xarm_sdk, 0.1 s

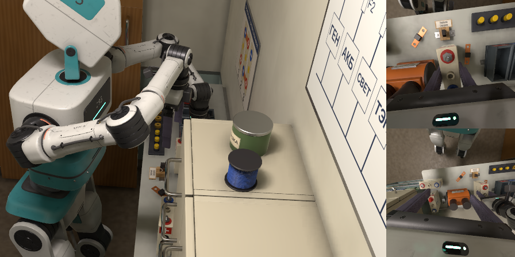R 372 41 354, 0 0 -100, 0 100 0, 128. L 408 266 114, -1 -1 -100, -29 96 0, 46. Base. Camera 626 -1148 1253, -13 80 -59, 97 22 9
right.set_servo_cartesian([371.8, 41.2, 354.0, 179.9, -0.1, 179.9])
right.set_gripper_position(850)
left.set_servo_cartesian([408.3, 265.6, 113.6, -179.9, -0.6, -163.3])
left.set_gripper_position(305)
base.move(0.0, 0.0, 0.0)

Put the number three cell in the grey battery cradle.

right.set_servo_cartesian([370.4, 40.6, 354.6, 179.9, 0.1, 179.9])
left.set_servo_cartesian([407.1, 308.2, 145.3, -180.0, -0.1, -163.7])
left.set_gripper_position(237)
